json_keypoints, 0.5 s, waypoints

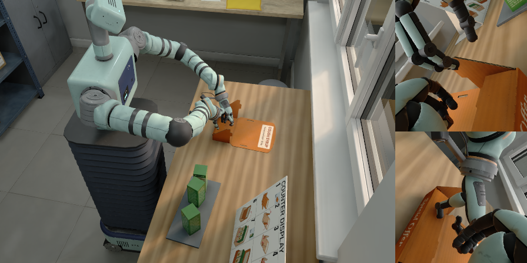R 459 51 109, 16 0 -99, 44 89 7, 34, tips 12 16 104, 18 62 105, 4 62 105. L 487 118 51, 11 -14 -98, -60 78 -17, 32, tips 12 -9 91, 13 -70 91, 5 -37 63. Base. Camera 521 -1026 1161, -11 69 -71, 99 13 -2
{"right": {"points": [440.4, 50.9, 227.3, 447.3, 27.0, 106.8, 471.0, 75.1, 110.6], "thumb": [12.3, 15.8, 104.3], "index": [17.6, 61.9, 105.3], "middle": [3.8, 62.4, 104.8]}, "left": {"points": [474.0, 134.1, 169.4, 471.0, 137.8, 46.7, 502.2, 97.4, 55.7], "thumb": [11.8, -8.9, 90.8], "index": [12.7, -70.0, 91.2], "middle": [5.3, -36.7, 62.5]}, "base": [0.0, 0.0, 0.000]}

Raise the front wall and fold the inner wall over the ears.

{"right": {"points": [410.7, 64.4, 206.7, 408.0, 59.5, 83.9, 454.1, 85.6, 93.6], "thumb": [12.4, 16.3, 104.8], "index": [17.6, 61.7, 104.9], "middle": [3.7, 62.2, 104.9]}, "left": {"points": [472.9, 134.6, 166.8, 470.0, 138.1, 44.1, 500.9, 97.8, 53.1], "thumb": [11.5, -8.3, 90.1], "index": [12.5, -70.2, 91.6], "middle": [5.4, -36.5, 62.9]}, "base": [0.0, -0.1, 0.000]}
